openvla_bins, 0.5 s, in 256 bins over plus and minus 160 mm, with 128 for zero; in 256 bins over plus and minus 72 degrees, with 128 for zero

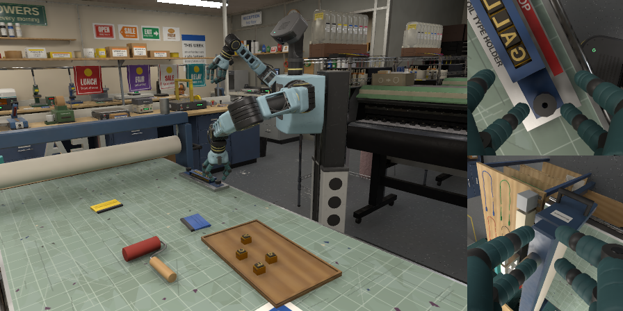R -112 -407 1786, -49 75 44, 67 65 -36, 18, tips 19 -17 131, 19 17 131, -19 17 131, -19 -17 131. L -70 85 1443, -5 81 58, 98 -7 18, 73, tips 19 35 131, 19 -55 132, -19 -24 131, -19 24 131. Base. Camera 514, -3 -97 -26

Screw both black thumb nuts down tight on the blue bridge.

120 203 76 129 108 108 41 128 128 128 128 128 128 128 128 128 128 128 128 130 130 120 104 52 89 105 128 123 128 128 142 128 128 128 128 128 128 128 128 128 128
